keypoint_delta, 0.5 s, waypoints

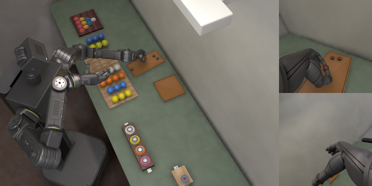R -222 1144 845, 35 28 90, 93 4 -37, 81, tips 13 -10 103, 18 89 104, 3 90 105, -11 90 102, -24 88 86. L -15 1676 1296, 54 84 -7, -12 0 -99, 7, tips 15 -25 91, 15 -51 92, 5 -37 56, -8 -35 50, -18 -34 46. Base. Camera 1729, -3 85 52, 100 3 0

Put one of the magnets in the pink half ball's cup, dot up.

R500500500500500500500501500 L507481423476498457490498437t500497499i500503498m500500500r500500501l500500500 B500500500
